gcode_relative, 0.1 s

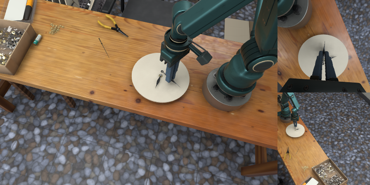R 192 28 775, -8 5 -100, 55 84 0, 7. Camera 229 371 1293, 8 -45 -89, -97 -25 4

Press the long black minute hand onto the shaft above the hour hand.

G91 G1 X0.4 Y0.8 Z-5.0 A0.0 B0.0 C0.0 S4.8
